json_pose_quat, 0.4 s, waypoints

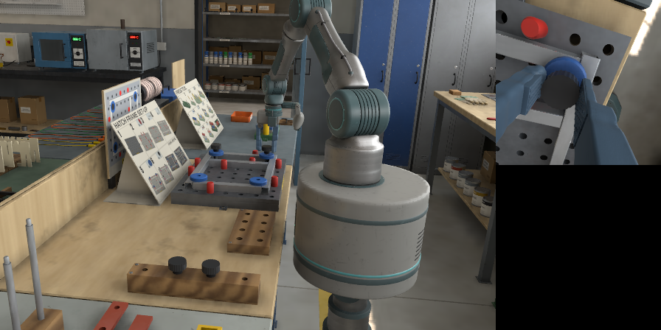R 438 -433 99, 0 0 -100, -95 -30 0, 38. Base. Camera -217 1200 598, 40 -86 -31, -90 -43 2
{"arm": {"position": [0.438, -0.433, 0.099], "rotation": [0.001, 0.805, -0.593, -0.001], "gripper": 0.038}, "base": [0.000, 0.000, 0.000]}

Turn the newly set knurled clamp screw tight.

{"arm": {"position": [0.437, -0.427, 0.100], "rotation": [0.001, 0.694, -0.720, -0.002], "gripper": 0.027}}
